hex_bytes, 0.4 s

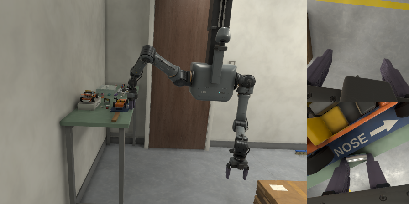R -152 461 1603, 0 100 0, 30 0 95, 33. L 549 742 1119, 0 100 0, -100 0 4, 94. Base. Camera 1325, 1 25 97, 100 -5 0

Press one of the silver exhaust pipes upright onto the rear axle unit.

7EC7A95BD7FF80474CFF8800800800800800800000800800800
